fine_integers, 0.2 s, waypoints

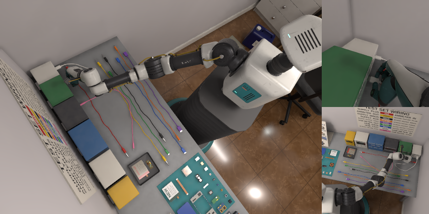R 465 -726 34, 39 -14 -91, -32 -95 0, 4, tips 16 34 106, 18 61 108, 7 45 62, -10 43 56, -22 42 51. Base. Camera 638 -206 1118, -34 -5 -94, -61 77 18
46526,-72591,3361,29618,-4878,6366,383,1571,3412,10606,1828,6064,10821,658,4526,6203,-985,4287,5564,-2189,4177,5056,0,0,0

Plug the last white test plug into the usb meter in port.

46938,-72433,3346,29608,-4739,6478,0,1871,4312,10106,1983,5184,10331,659,4469,6247,-996,4311,5556,-2108,4095,5105,-6,-5,-3
